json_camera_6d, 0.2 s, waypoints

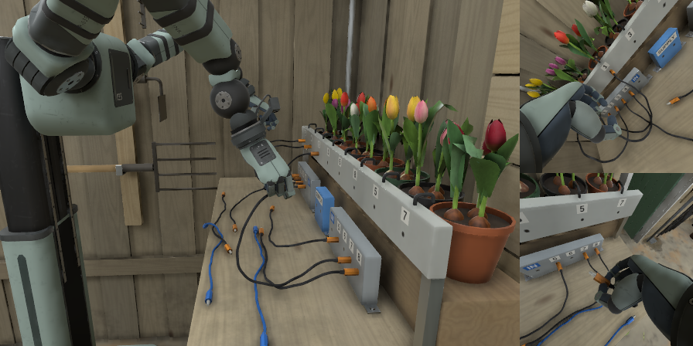R 40 38 689, 18 71 68, 51 53 -68, 0, tips 15 32 89, 15 51 91, 5 38 52, -8 36 46. L 11 -133 1137, 1 97 26, -100 2 -6, 12, tips 14 -22 90, 14 -57 91, 6 -37 63, -8 -34 55. Base. Camera 1198, -1 -97 -26
{"right": {"position": [0.040, 0.038, 0.689], "rotation": [0.839, -0.475, 0.265, 0.512, 0.526, -0.679], "gripper": 0.000, "thumb": [0.015, 0.032, 0.089], "index": [0.015, 0.051, 0.091], "middle": [0.005, 0.038, 0.052], "ring": [-0.008, 0.036, 0.046]}, "left": {"position": [0.011, -0.133, 1.137], "rotation": [0.063, 0.258, -0.964, -0.998, 0.025, -0.059], "gripper": 0.012, "thumb": [0.014, -0.022, 0.090], "index": [0.014, -0.057, 0.091], "middle": [0.006, -0.037, 0.063], "ring": [-0.008, -0.034, 0.055]}, "base": [0.000, 0.000, 0.000]}

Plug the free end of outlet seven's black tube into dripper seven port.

{"right": {"position": [0.061, 0.050, 0.641], "rotation": [0.891, -0.433, 0.138, 0.395, 0.588, -0.706], "gripper": 0.000, "thumb": [0.016, 0.043, 0.083], "index": [0.017, 0.041, 0.086], "middle": [0.005, 0.038, 0.052], "ring": [-0.008, 0.036, 0.046]}, "left": {"position": [0.011, -0.133, 1.137], "rotation": [0.063, 0.258, -0.964, -0.998, 0.024, -0.059], "gripper": 0.012, "thumb": [0.014, -0.022, 0.090], "index": [0.014, -0.058, 0.091], "middle": [0.006, -0.037, 0.063], "ring": [-0.008, -0.034, 0.055]}, "base": [0.000, 0.000, 0.000]}
